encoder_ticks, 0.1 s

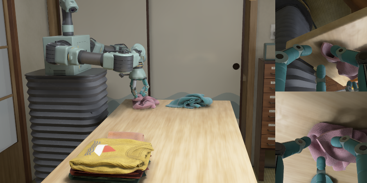R joints 83 14 -85 108 -135 117 155, 414 6 902, 0 0 -100, 18 98 0, 42, tips 0 -29 146, 25 14 147, -25 14 147. L joints 65 71 -76 128 -107 76 37, 358 231 867, 0 -47 -88, 99 10 -6, 40, tips 0 28 147, 24 -14 147, -24 -14 146. Torso joints 332. Base. Camera 776 -1775 1290, -20 96 -20, 98 19 -3
2998,2202,1081,3281,517,3382,3811,42,0,-29,146,25,14,147,-25,14,147,2785,2856,1181,3500,829,2911,2471,40,0,28,147,24,-14,147,-24,-14,146,332,0,0,2048

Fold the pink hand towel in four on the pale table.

2985,2200,1079,3275,506,3380,3832,42,0,-29,146,25,15,147,-25,15,147,2774,2848,1173,3505,813,2896,2447,40,0,28,147,24,-14,147,-24,-14,146,332,0,0,2048
